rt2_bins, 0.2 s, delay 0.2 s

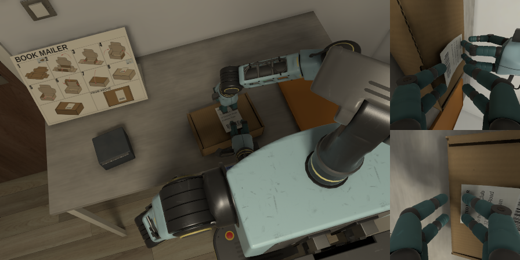R 510 34 971, 26 2 -97, -96 -8 -26, 20, tips 18 -18 131, 19 18 131, -19 18 131, -19 -18 131. L 384 24 987, 89 -14 -44, 43 -7 90, 24, tips 18 20 131, 19 -20 131, -19 -21 131, -19 20 131. Base. Camera -66 210 1977, 44 -4 -90, -26 -96 -9

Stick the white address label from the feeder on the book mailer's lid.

0 128 128 128 128 128 128 195 128 128 128 128 128 128 128 129 128 128 128 128 128 128 128 128 128 128 200 128 128 128 128 128 128 128 128 128 128 128 128 128 128 128
